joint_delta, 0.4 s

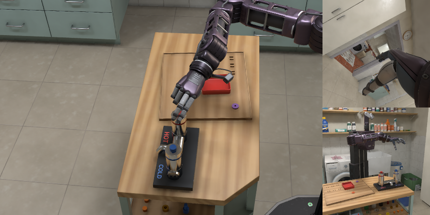R joints 90 57 -83 115 50 -33 24, 567 -92 365, 60 18 -78, 48 70 53, 81, tips 13 -11 103, 20 89 104, 5 90 105, -8 34 56, -18 33 50. Torso joints 763. Base. Camera 885 755 1319, -21 -67 -72, -93 35 -6

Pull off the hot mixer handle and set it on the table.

R407646518445691325477500t500500500i500500500m500500500r500500500l500500500 B500500500
